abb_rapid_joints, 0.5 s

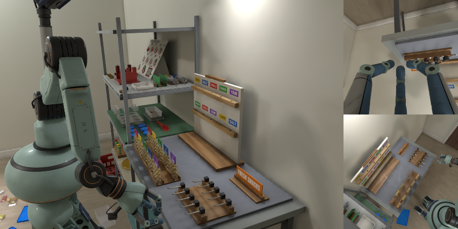R joints 65 47 109 -87 -48 -26, 367 -424 101, 74 3 -67, 34 84 42, 22, tips 0 -25 147, 20 11 146, 8 -5 130. Torso joints 312. Base. Camera 305 -1088 636, 15 94 -31, 98 -17 -4
MoveAbsJ [65.4,47.0,109.4,-86.8,-47.7,-26.1], vmax, fine, tool0;
g_MoveTo 21.6;
Set_thumb [0.0,-24.5,147.0];
Set_index [19.8,11.3,146.3];
Set_middle [7.7,-4.7,130.3];
Set_torso [312.4];
Set_base [0.0,0.0,0.0];

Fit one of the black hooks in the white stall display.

MoveAbsJ [65.4,46.9,109.7,-86.7,-47.8,-26.4], vmax, fine, tool0;
g_MoveTo 21.5;
Set_index [19.7,11.1,146.7];
Set_middle [7.8,-4.7,130.0];
Set_base [49.6,-41.2,11.0];
